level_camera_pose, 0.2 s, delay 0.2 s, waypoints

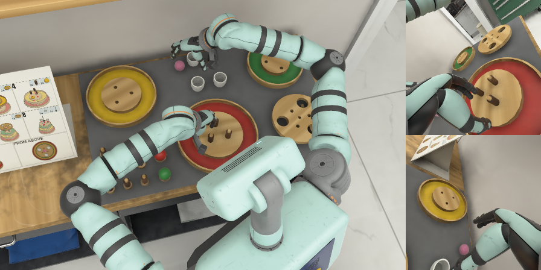R 12 1053 764, 0 100 0, -90 0 43, 81, tips 13 -10 103, 18 89 104, 3 90 105. L 58 1115 569, 1 100 0, -60 0 -80, 48, tips 13 -9 104, 20 -70 105, 5 -70 105. Base. Camera 1226, 4 89 45, 100 -5 0
R503763441500600500410500543081t500500500i500500500m500500500 L514779392501600500440500420048t500500500i500500500m500500500 B500500500

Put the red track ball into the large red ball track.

R503763441500600501410500543081 L493782385501600499442500419049m500499500
